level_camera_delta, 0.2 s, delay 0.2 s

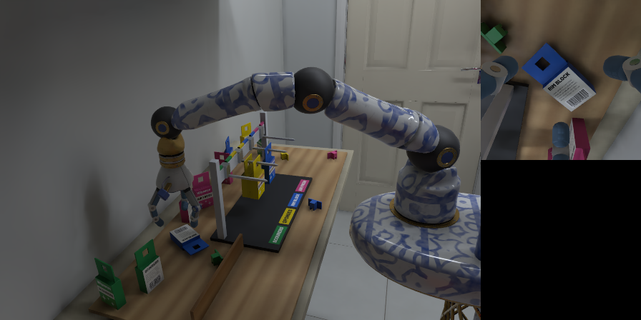R -194 533 830, -3 100 0, -80 -2 60, 81, tips 0 -49 147, 42 24 147, -42 24 147. Base. Camera 673, -3 42 91, 100 7 0

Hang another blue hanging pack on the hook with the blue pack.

R507520513501513498501t500500500i500500500m500500500 B500500500
